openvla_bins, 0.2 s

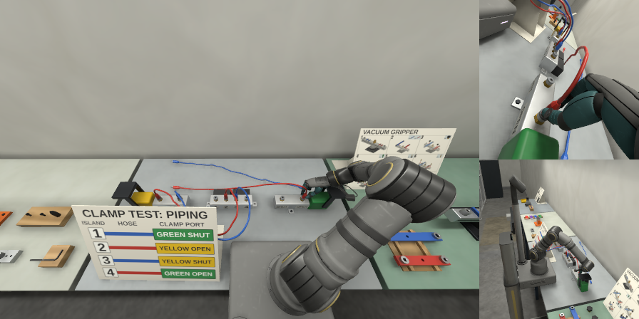R 283 149 686, -20 70 68, -95 -31 4, 0, tips 23 32 103, 13 50 107, 5 38 52. Base. Camera 700, 0 -66 -75

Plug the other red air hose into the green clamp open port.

128 128 128 128 128 128 21 126 117 130 126 141 130 128 127 132 128 128 128
